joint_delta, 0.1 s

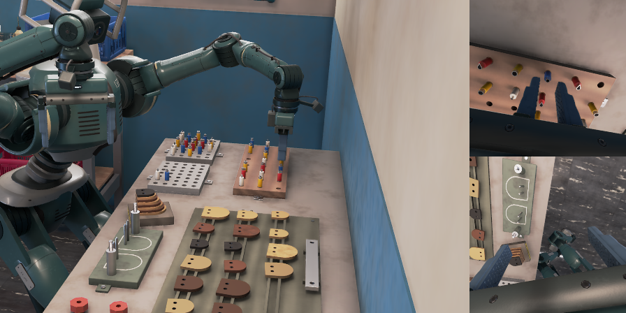R joints 151 60 -122 86 -63 114 -112, 397 -398 247, 0 0 -100, -71 -71 0, 110. L joints 117 28 -119 70 118 -85 57, 560 203 77, -1 0 -100, 38 -92 -1, 24. Torso joints 256. Base. Camera 1211 -1290 640, -44 83 -33, 88 48 4

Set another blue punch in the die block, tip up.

R500499500499500500500500 L494503499509494510506500 B500500500
